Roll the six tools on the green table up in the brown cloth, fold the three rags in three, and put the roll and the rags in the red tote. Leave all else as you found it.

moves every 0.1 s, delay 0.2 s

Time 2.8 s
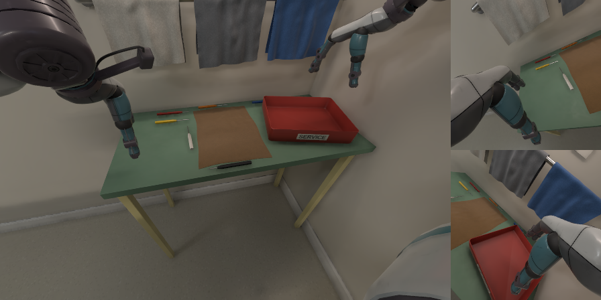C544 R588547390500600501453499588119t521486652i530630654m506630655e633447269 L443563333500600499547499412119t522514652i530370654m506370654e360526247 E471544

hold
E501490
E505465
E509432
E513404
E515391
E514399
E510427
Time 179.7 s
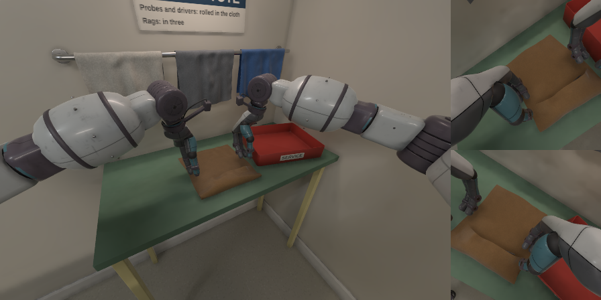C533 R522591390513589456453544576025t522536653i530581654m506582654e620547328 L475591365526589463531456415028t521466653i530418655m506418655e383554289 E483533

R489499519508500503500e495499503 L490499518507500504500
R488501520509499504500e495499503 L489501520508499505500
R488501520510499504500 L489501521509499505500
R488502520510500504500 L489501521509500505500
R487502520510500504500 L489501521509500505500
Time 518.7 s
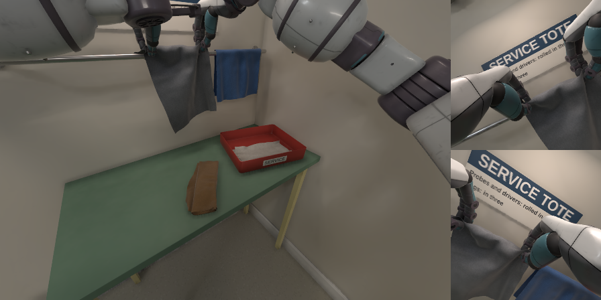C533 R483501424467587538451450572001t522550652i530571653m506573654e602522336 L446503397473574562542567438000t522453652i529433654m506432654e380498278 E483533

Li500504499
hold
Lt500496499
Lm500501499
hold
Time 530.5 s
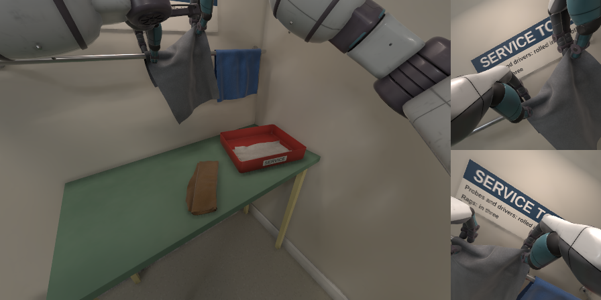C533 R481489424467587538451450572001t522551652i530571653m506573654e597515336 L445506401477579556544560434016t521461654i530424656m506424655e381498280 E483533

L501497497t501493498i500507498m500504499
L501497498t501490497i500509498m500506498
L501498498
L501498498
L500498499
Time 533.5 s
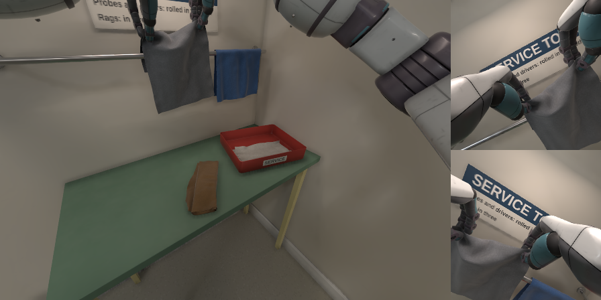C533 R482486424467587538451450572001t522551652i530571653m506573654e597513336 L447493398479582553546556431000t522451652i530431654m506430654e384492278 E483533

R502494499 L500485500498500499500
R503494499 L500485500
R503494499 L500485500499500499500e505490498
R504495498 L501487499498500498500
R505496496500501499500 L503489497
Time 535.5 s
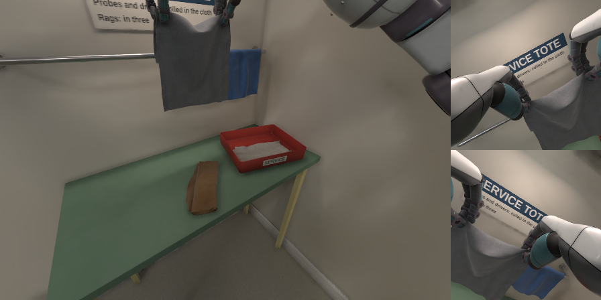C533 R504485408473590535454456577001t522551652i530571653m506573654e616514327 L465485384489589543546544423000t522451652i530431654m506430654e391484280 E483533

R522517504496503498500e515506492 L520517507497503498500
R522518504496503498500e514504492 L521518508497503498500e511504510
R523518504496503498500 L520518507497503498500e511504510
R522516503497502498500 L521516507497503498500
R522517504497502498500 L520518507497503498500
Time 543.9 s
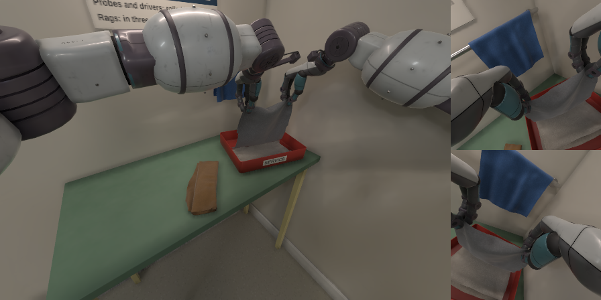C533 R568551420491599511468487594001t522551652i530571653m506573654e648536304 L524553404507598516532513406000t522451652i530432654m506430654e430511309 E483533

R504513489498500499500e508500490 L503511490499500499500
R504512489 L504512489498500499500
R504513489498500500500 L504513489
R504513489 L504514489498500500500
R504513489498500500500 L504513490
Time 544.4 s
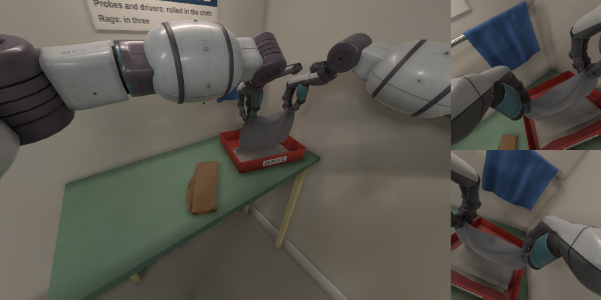C533 R569557415492599509468489594001t522551652i530571653m506573654e652538301 L525559399508599515532511406000t522451652i530432654m506430654e428512309 E483533

R504513489 L504513489498500500500
R503512489 L504513489
R504512489499500499500 L503513489499500499500
R504513489498500499500 L504512489
R504513489 L504512489499500500500
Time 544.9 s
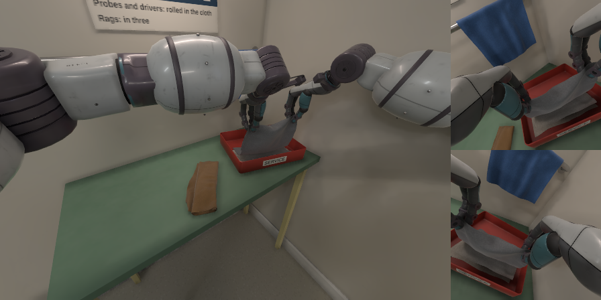C533 R572565408492599507468491594001t522551652i530571653m506573654e656539295 L527567393509599512532509406000t522451652i530432654m506430654e427517310 E483533

R504512490 L504512490498500500500
R503510492499500500500 L504510492
R502507494 L502507494
R501505496 L501504496e500499500
L500502498e499496499
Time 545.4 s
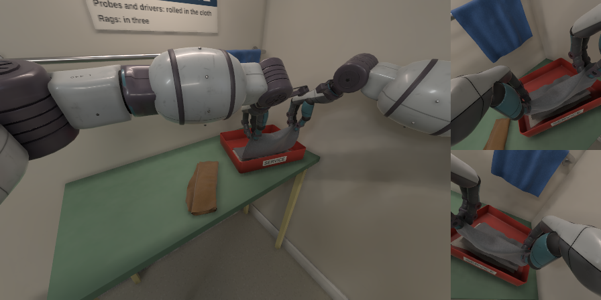C533 R573570404493600505468493595001t522551652i530571653m506573654e658540291 L529572388509599511532507405000t522451652i530432654m506430654e427520310 E483533

Le501498500
hold
hold
hold
hold
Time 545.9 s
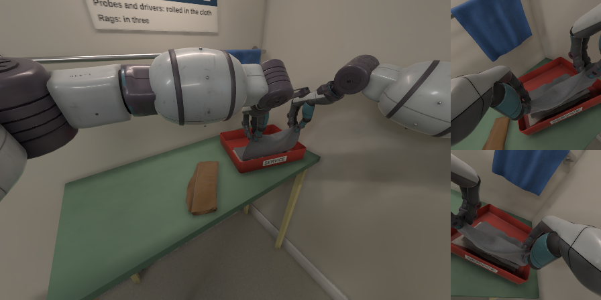C533 R573571403492600505468493595001t522551652i530571653m506573654e659540290 L529573388509599510532507406000t522451652i530432654m506430654e427519310 E483533

hold
R500500500 L500501500
R500501500
R500503500499500499500 L500503500
R500505501 L500504501499500499500
R499506502 L500506501
R499507502499500500500 L499506502
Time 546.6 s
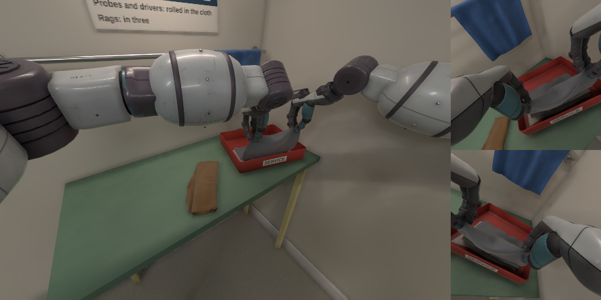C533 R573572403493600504468494595001t522551652i530571653m506573654e658540291 L529574388510599510532506405000t522451652i530432654m506430654e427520310 E483533

R499506502 L499506503499500500500
R499506503 L499506504
R498506505499500500500 L498506505499500500500
R497506507 L497506507499500499500
R497506508499500499500 L497506508
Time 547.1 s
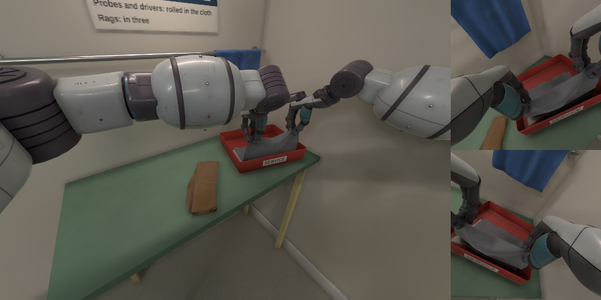C533 R573575405493600503468495595001t522551652i530571653m506573654e658541292 L528577389510599508532505405000t522451652i530432654m506430654e427522310 E483533

R497507508499500499500 L497506508499500500500
R497508509e495498507 L497506509499500500500
R497508510499500500500 L497507510498500499500
R496508511498500499500 L496508511
R496509512498500499500 L495509512499500499500e503504502
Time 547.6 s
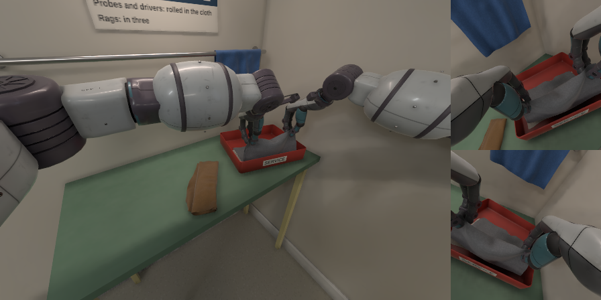C533 R571579409494600501468498595001t522551652i530571653m506573654e654542297 L527580394511599506532502405000t522451652i530432654m506430654e427525311 E483533

R496509512498500499500 L495509512498500499500
R496509512 L496508512
R496509512499500499500 L497508511498500499500
R496509512498500499500 L496509512
R495509512498500499500 L495509512498500499500
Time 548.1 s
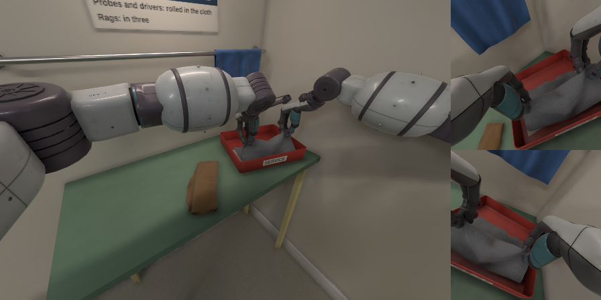C533 R569583415496600497468502595001t522551652i530571653m506573654e650543303 L525584400512599502532498405000t522451652i530432654m506430654e429528312 E483533

R495510512498500499500 L495509512498500499500
R496510512497500499500 L496509512497500499500
R496510512497500499500 L496509513497500499500e507504502
R496509512497500499500 L496509513497500499500
R496509512497500499500 L495508513497500499500
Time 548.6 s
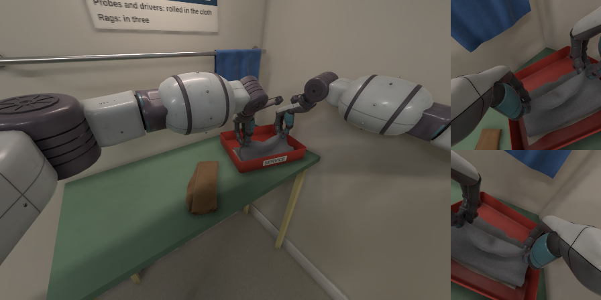C533 R567588421497600492468507595001t522551652i530571653m506573654e644545309 L523589406514599497532493405000t522452652i530432654m506430654e431531312 E483533

R495509513497500498500e487499512 L495509513497500499500
R495510513497500498500 L495509513497500499500
R495509513497500499500 L495509512497500499500
R496509512497500499500 L495508513498500499500
R497508511498500499500 L496507512498500499500
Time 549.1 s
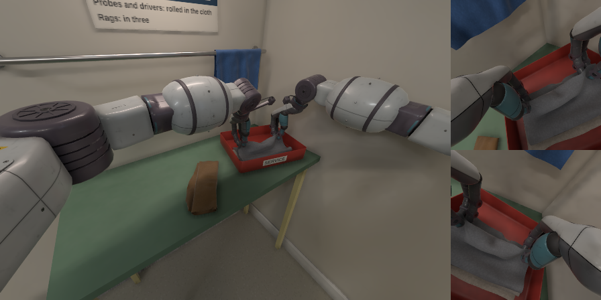C533 R565593428499599485468514594001t522551652i530571653m506573654e636545316 L521594412516598491531486406000t522452652i530432654m506430654e435535313 E483533

R496507509498500499500 L497507509498500499500
R498505507 L498505506
R498503505499500499500 L499503504
L499501503500500500500
hold
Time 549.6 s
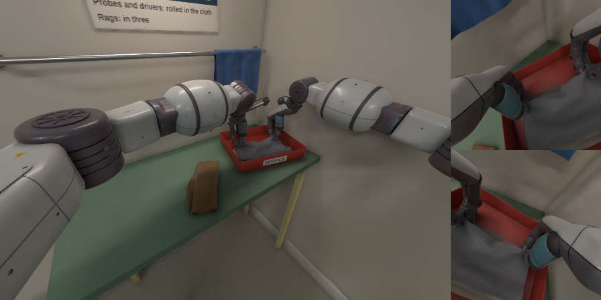C533 R564596432500598482468517593001t522551652i530571653m506573654e631546320 L519597417517598488531483406000t522452652i530432654m506430654e438538314 E483533

hold
hold
R500500501 Li500502499
R499500502501500500500t499497500i500501500m500501500 L499500502t500501500i500499500m500498500
R499501503502500501500t499492502i500503501m500502501 L499500503501500500500t500506501i500495501m500496501
R499501503502500501500t499491502 L499501503502500501500m500497501
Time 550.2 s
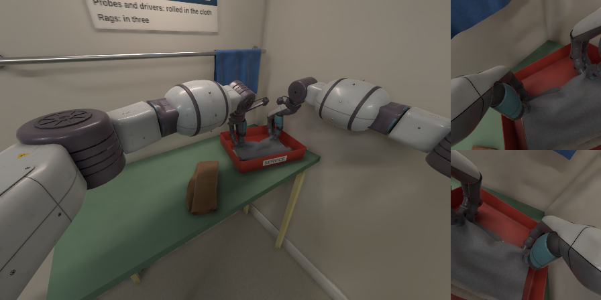C533 R564596432501598482468517593001t522551652i530571653m506573654e630546321 L519597417517598488531483407000t522452652i530432654m506430654e439538314 E483533

R500501503502500501500t500492501i500505501m500503500 L499501503503500501500t500507501i500493500m500495500
R499501503502500501500t500497500i500502500m500501500 Lt500503501i500498500m500499500
R499501502502500501500t500496500i500504500m500504500 L499500503502500501500t500504500i500496500m500496500
R499501502502500501500t500496500 L499500503502500501500t500504500i500496500m500496500
R499500502503500501500 L499500503503500501500e499496500
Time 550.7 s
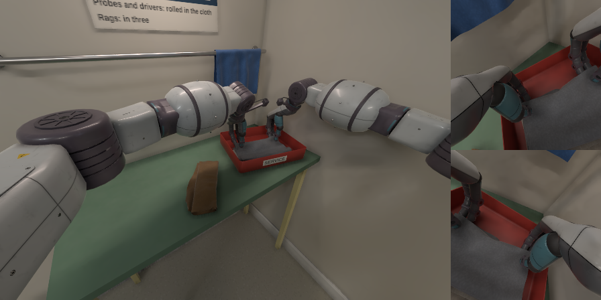C533 R563597434499599485468514594015t521541653i530576654m506576654e631547321 L519597419516598491531486406014t521459653i530425654m506425654e439538314 E483533

R499500503 L499501502t500501500i500499500m500499500
R499500502502500501500t500497500i500503500m500502500 L499500502502500500500t500503500i500497500m500498500
R499501502502500501500 L499501502502500501500
R500501502502500500500 L499501503502500501500i500498500m500498500
R499500502502500500500 L500500502502500500500
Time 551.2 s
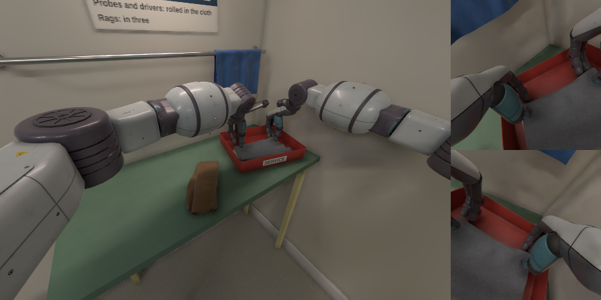C533 R562597435498599489468510594023t521536653i530579654m506580654e632547320 L518597420515599495531490406022t521463653i530421654m506421654e438537314 E483533

L500500501
hold
hold
hold
hold
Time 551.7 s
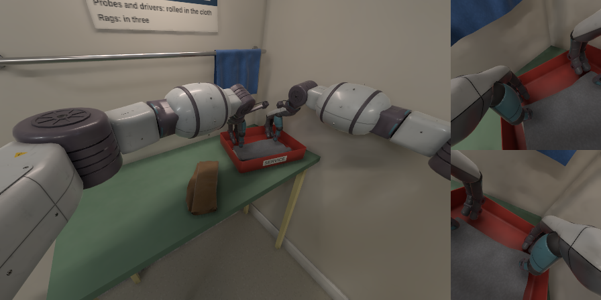C533 R562597436498600491468507594026t521535653i530581654m506581654e632548320 L518597421514599497531493405026t521465653i530419654m506419654e438537314 E483533

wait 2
R500497500 L500498500
R500495500501500500500 L500495500501500501500
R501491500 L501491499
R501487499501500500500t500499500i500501500m500502500 L501487498t500502500i500498500m500498500
R501483498502500500500t500495500i500505500m500506500 L501483498501500500500t500505500i500495500m500495500
R501481497503500500500t500492500i500508500m500509500e506491496 L501481497502499501500t500509500i500492500m500492500
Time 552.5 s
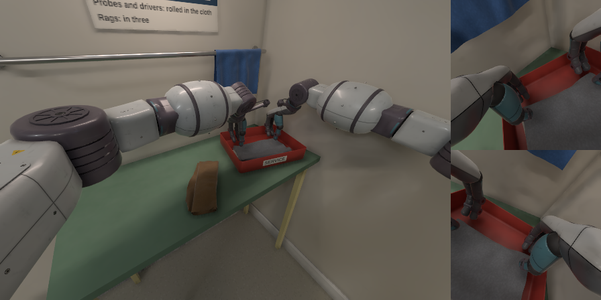C533 R562594436498600493468506594027t521534653i530582654m506581654e633547319 L518594421514599498531494405027t521465653i530418654m506418654e438536314 E483533

R501478496503499501500t501492500i500508500m500508500 L501478494503499502500t500508500i500492500m500492500e495485498
R501475496504499501500 L503475492504499502500e494480497
R501473495505498502500 L503472489505498502500
R501471494506497502500t500499500 L503470487506497502500
R502470493506497503500 L503470485506497502500
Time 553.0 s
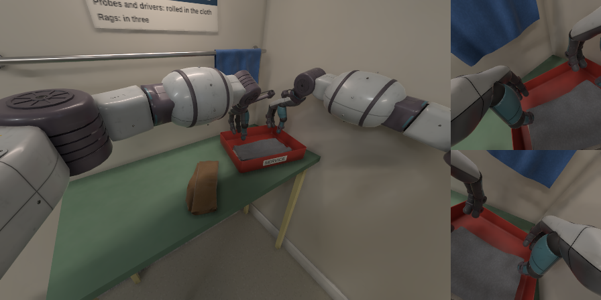C533 R563582434496600500466499594045t522526653i530591654m506591654e636543316 L519582418511599505534501406045t521475653i530409655m506409654e435527313 E483533

R501469493506497503500 L504469484506497502500
R500469493506497503500 L505469485506497503500e498477496
R500469494507497503500 L504469486506497503500e498476495
R499468496507497503500 L503467489506497503500e501477496
R499466498506497503500 L501466492506497503500e502479496
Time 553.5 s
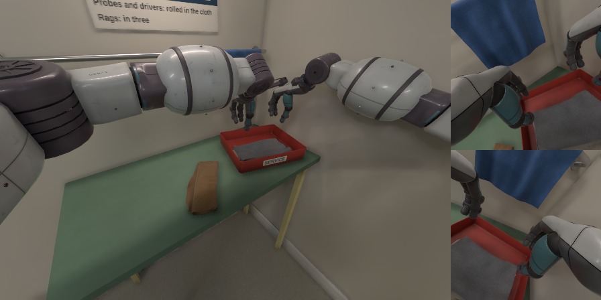C533 R563566432491599511461486591046t522525653i530591654m506591654e642541311 L521566411506598517538514409046t521475653i530409655m506409654e432517311 E483533

R497464501506497503500 L499464495507497504500e503477495
R495463503507497504500 L498464498507497504500e504478495
R494462505507497504500 L498462500506497504500e505477494
R495461505507497504500 L498461501506497504500e507476494
R495462505507497504500 L497462501507497504500e507477494
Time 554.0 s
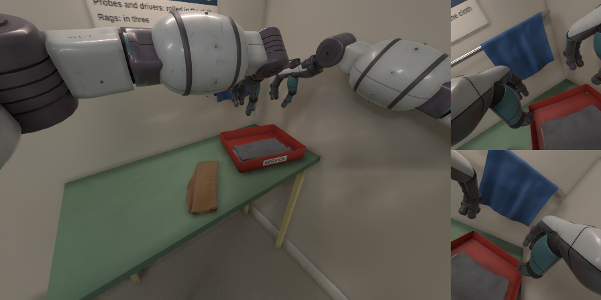C533 R561547433485596523458473587046t522525653i530591654m506591654e643537310 L520547409499596529542527413046t521475653i530409655m506409654e433505308 E483533

R495462505507497504500 L497462501507497504500
R495462505507497504500e496491504 L497461502507497504500
R494462505507497504500e496491503 L497462502507496504500e507490497
R494463506507497504500e494493505 L496463503507497504500e505498500
R493464508507497504500e492494507 L495466504506497504500e506494499
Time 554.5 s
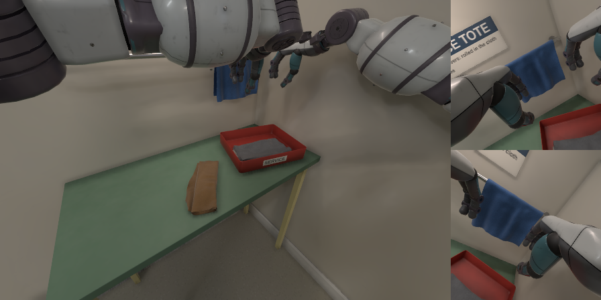C533 R558526436477592533455460580046t522525653i530591654m506591654e641533312 L518526410491591541545540420046t521475653i530409655m506409654e437495305 E483533

R492468511506498503500e491494508 L492468508506497503500e505488496
R492470513506498503500e489494510 L491469510507498503500e503487495
R491472514506498504500e487495511 L489472512506498504500e504490496
R490472516506499504500 L487473514506498504500e502490495
R490474517506499504500 L487474514506499504500e503489496
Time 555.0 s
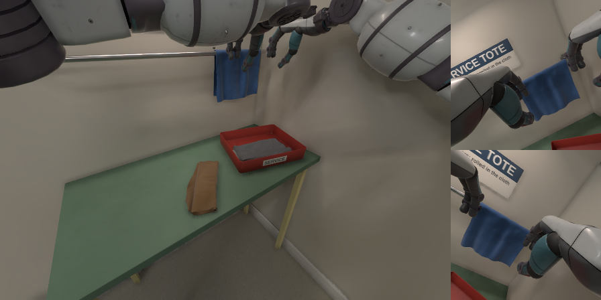C533 R553509442469586542455449573046t522525653i530591654m506591654e635530317 L513509415483585550545552427046t521475653i530409654m506409654e439491304 E483533

R490474516506499503500 L486474514506499504500
R490475515506499503500 L487475514506498503500
R490477516506499503500 L488477514505498503500e503506503
R491484515505499503500 L490484514504499503500e501510504
R491491514503499502500 L491493514504499502500
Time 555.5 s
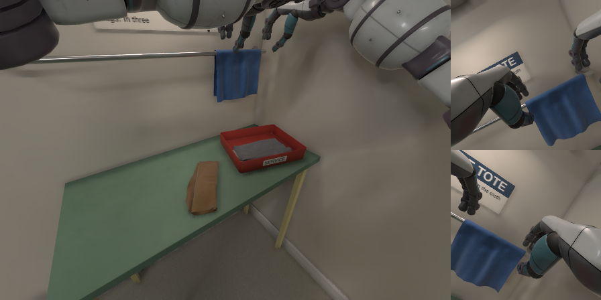C533 R548497450464580548456440567046t522525653i530591654m506591654e629528322 L507497422477579557544560433046t521475653i530409654m506409654e441487303 E483533

R492501512502500501500 L492501512
R492507510502500501500 L494507511
R494512509 L495511510
R494512509 L497512510
R495511507 L497511508
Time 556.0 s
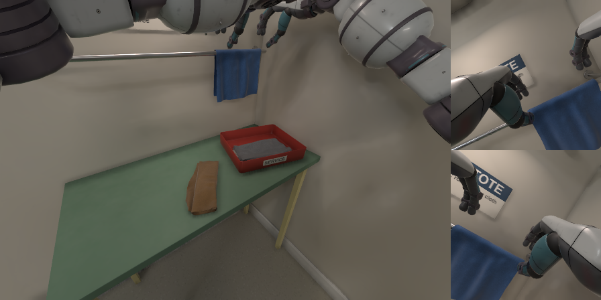C533 R544495457461577551457436564046t522525653i530591654m506591654e622528327 L503496429475577559543564436046t521475653i530409654m506409654e442492305 E483533

R496508505 L497508506
R497504503500500500500 L497504503
L499502501
R500500500
hold
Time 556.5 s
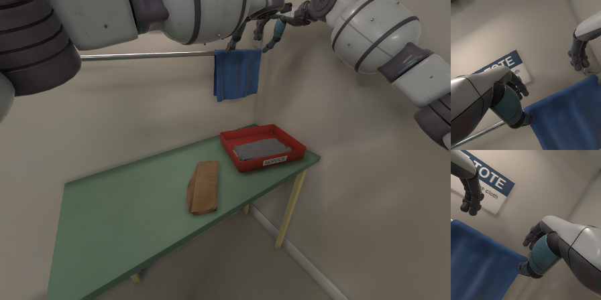C533 R542499459461577551457436564046t522525653i530591654m506591654e620530328 L501499431475576559543564436046t521475653i530409655m506409654e442495306 E483533

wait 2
R499501500 L499501501
R499502501 L499502502
R498504503 L498504503
R497506504 L498505504
R496507504e498499502 L497507505
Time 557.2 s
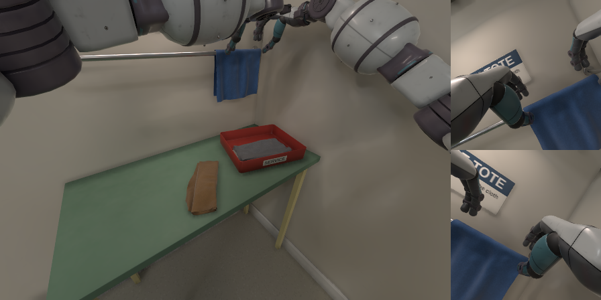C533 R542500459461577551457436564046t522525653i530591654m506591654e620530328 L501500432475576559543564436046t521475653i530409655m506409654e442495306 E483533

R496508504 L497508506e501501501
R496508505 L498508506
R496507505t500502500i500499500m500498500 L498507505t500497500i500501500m500501500
R495508505t500505500i500495500m500495500 L497508505t500494500i500505500m500505500
R495508505 L496507506
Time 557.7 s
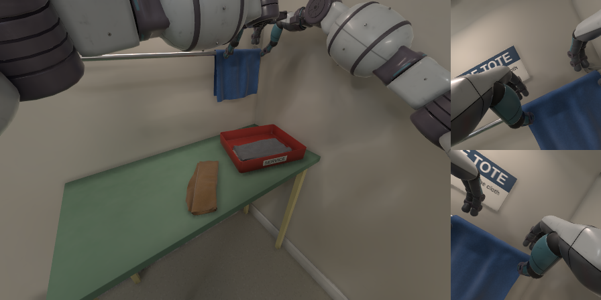C533 R540503462461577551457436564046t522525653i530591654m506591654e618531329 L500504435475576560543564436046t521475653i530409655m506409654e442497307 E483533

R496507504t500504500i500495500m500495500 L497506505t500495500i500505500m500505500
R498504503t500504500i500495500m500495500 L498504503t500496500i500505500m500505500
R499502501i500495500m500495500 L499502501t500497500i500505500m500505500
Rt500504500i500495500m500495500 L500501501t500496500i500505500m500505500
Rt500504500i500495500m500495500 Lt500496500i500505500m500505500
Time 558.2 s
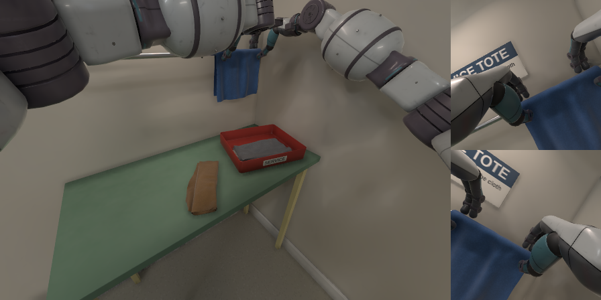C533 R538507464461577551457436564031t522532653i530583655m506583654e617532330 L499507437475576559543564436030t521467653i530416655m506416654e442499307 E483533

Rt500504500i500495500m500495500 Lt500496500i500505500m500505500
Rt499504500i500495500m500494500 Lt500496500i500505500m500505500
Rt499504500i500494500m500494500 Lt500496500i500506500m500506500
Rt500504500i500493500m500496499 Lt500496500i500507500m500506500
Rt500505500i500492499m500498498 Lt500496500i500503499m500502499
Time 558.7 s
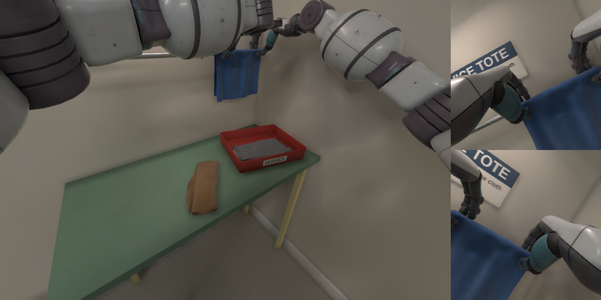C533 R538506464461576551457436563020t521537653i530578655m506578656e617532330 L498507437475576560543564436019t521461653i530422655m505422655e442499307 E483533

Rt500505500i500497499 Lt500495500
Rt500505500 Lt500494500
Rt500502499i500494498 Lt500494499
Rt500505498i500490498m500497499 Lt500496499i500505499m501504499
Rt501508497i499488497m500496498 Lt501492497i500508498m501506498
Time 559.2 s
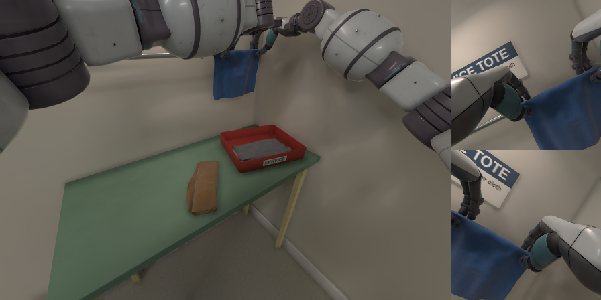C533 R538506464461576551457436563017t521541654i530577656m506578655e617532330 L498507437475576560543564436016t521458654i530422655m505421656e442499308 E483533

Rm500496499 Lt501491497i500509498
hold
Ri500489497
hold
hold
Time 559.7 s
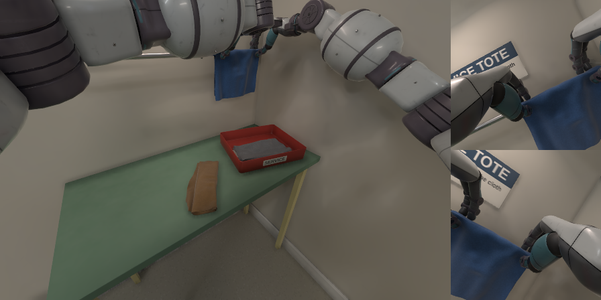C533 R538506464461576552457436563016t521541653i530577656m506578655e617532330 L498507437475576560543564436015t521458654i530423655m506422656e442499308 E483533

L501501500
R501502500
R501501500 L501500499
R502500499
R502499499 L502499498
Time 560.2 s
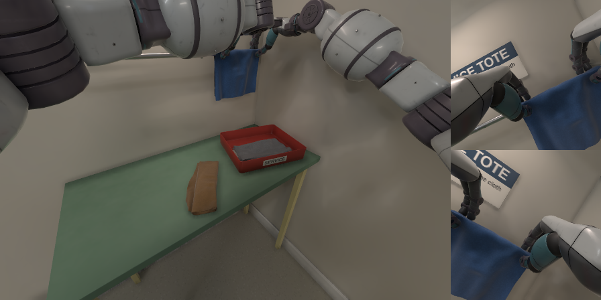C533 R538506464461576552457436563016t521541653i530577656m506578655e617532330 L499507437475576560543564436015t521458654i530423656m506422656e442499307 E483533

R503498498 L502498498
R503499498 L502498497
R503500498 L501499498
R501501499 L501500499
R501501500 L501499500
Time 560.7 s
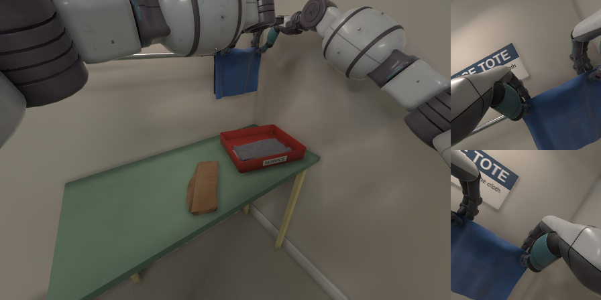C533 R539504463461576552457435563006t522547651i530572655m506575654e618531330 L499505436475576560543564437005t522451652i530428654m506424655e441498307 E483533

R501500499 L502498499
R502500499 L502497498
R502499498 L501497497
R502498498 L500497498
R501497498 L500498498
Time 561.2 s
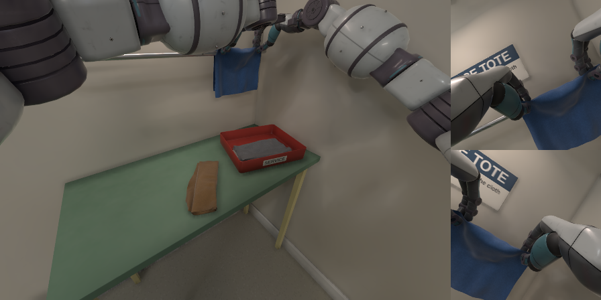C533 R539504462461577551457436564003t522548651i530568654m506574654e618531329 L500504435475576560543564436002t522450651i530430654m506427654e441497307 E483533

R501497498 L501497498
R501497499 L501497498
R502498499 L501498498
R501499499 L501499499
R501499499
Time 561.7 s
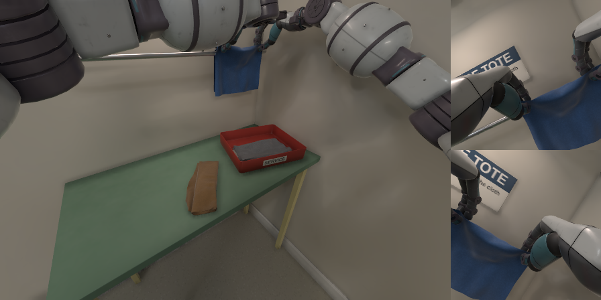C533 R540502461461577551457436564003t522548651i530568654m506574654e619531329 L500503434475576560543564436001t522450651i530430654m506427654e441497306 E483533

hold
L500500499
hold
hold
hold
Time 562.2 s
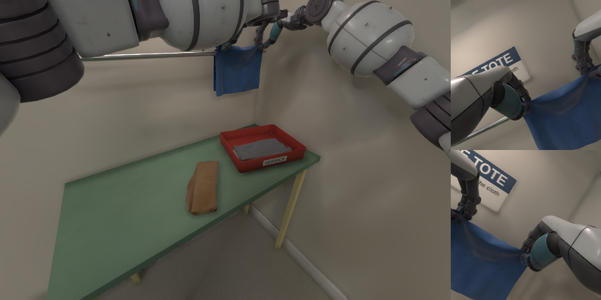C533 R540502461461577551457436564003t522548651i530568654m506574654e619530328 L500502433475576559543564436001t522450651i530430654m506427654e441496306 E483533

hold
R499500501 L500500501
R499499501 L500499502
R498497502499500499500 L499498503499500500500
R498496503 L498496504e504496499
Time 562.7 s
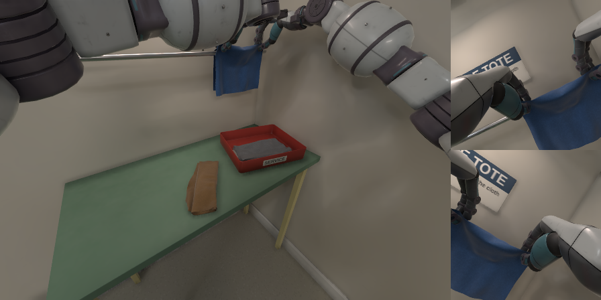C533 R540502461461577551457436564003t522548651i530568654m506574654e619530329 L500502434475576559543564436001t522450651i530430654m506427654e441496306 E483533

R496495504498500499500 L497495504499500499500
R496494504498500499500 L497495505498500499500
R495494505 L498494505498501499500
R497495505499500499500 L497494506499500499500
R496496505498500499500 L497496506499500499500
